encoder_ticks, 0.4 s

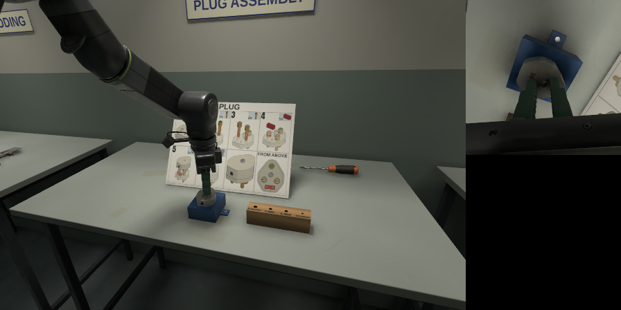R joints 3 51 72 0 57 -126, 637 -99 77, 0 0 -100, 84 54 0, 16. Torso joints 500. Base. Camera 130 -383 417, 86 34 -39, 36 -93 -3
2086,2631,2863,2049,2697,614,16,500,0,0,2048

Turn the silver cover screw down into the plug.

2086,2631,2862,2049,2697,615,0,500,0,0,2048
